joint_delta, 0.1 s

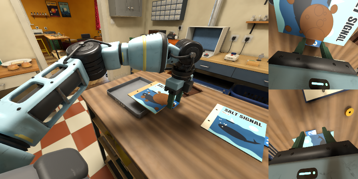R joints 142 21 -103 58 -73 92 -45, 663 -186 67, 1 0 -100, -99 15 -1, 60. L joints 142 27 -98 78 -76 92 131, 604 159 65, 1 0 -100, 99 -16 1, 49. Torso joints 272. Base. Head 40 32. Camera 223 58 354, 65 54 -53, 64 -77 0

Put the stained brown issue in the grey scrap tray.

R477451501429493491480500 L499556497506488509451490 B500500500
